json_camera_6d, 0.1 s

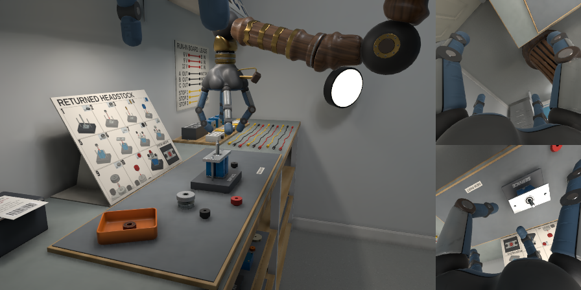R 21 -55 903, 0 97 22, -100 1 -4, 66, tips 0 -43 179, 143 0 160, 0 43 179, -142 0 161. L -112 -102 231, 0 97 23, 14 -22 96, 195, tips 0 110 179, 110 0 179, 0 -110 179, -110 0 179. Base. Camera 322, 0 -97 -23
{"right": {"position": [0.021, -0.055, 0.903], "rotation": [0.042, 0.223, -0.974, -0.999, 0.008, -0.041], "gripper": 0.066, "thumb": [0.000, -0.043, 0.179], "index": [0.143, 0.000, 0.160], "middle": [0.000, 0.043, 0.179], "ring": [-0.142, 0.000, 0.161]}, "left": {"position": [-0.112, -0.102, 0.231], "rotation": [-0.989, -0.033, 0.141, 0.145, -0.223, 0.964], "gripper": 0.195, "thumb": [0.000, 0.110, 0.179], "index": [0.110, 0.000, 0.179], "middle": [0.000, -0.110, 0.179], "ring": [-0.110, 0.000, 0.179]}, "base": [0.000, 0.000, 0.000]}

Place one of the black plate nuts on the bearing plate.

{"right": {"position": [0.038, -0.067, 0.948], "rotation": [0.235, 0.219, -0.947, -0.972, 0.057, -0.228], "gripper": 0.066, "thumb": [0.000, -0.044, 0.179], "index": [0.147, 0.000, 0.157], "middle": [0.000, 0.043, 0.179], "ring": [-0.146, 0.000, 0.157]}, "left": {"position": [-0.112, -0.102, 0.232], "rotation": [-0.989, -0.032, 0.142, 0.145, -0.223, 0.964], "gripper": 0.195, "thumb": [0.000, 0.110, 0.179], "index": [0.110, 0.000, 0.179], "middle": [0.000, -0.110, 0.179], "ring": [-0.110, 0.000, 0.179]}, "base": [0.000, 0.000, 0.000]}
